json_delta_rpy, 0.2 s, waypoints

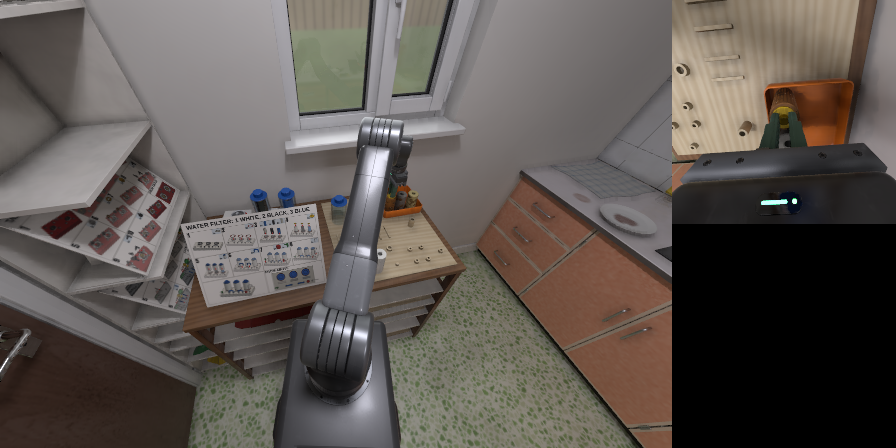R 733 -229 129, 0 0 -100, 97 26 0, 12. Base. Camera -86 1 777, 69 2 -72, 2 -100 0

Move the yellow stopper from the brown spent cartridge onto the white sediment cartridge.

{"arm": {"position": {"x": 0.1, "y": -0.7, "z": 7.9}, "grip": 0.00}}
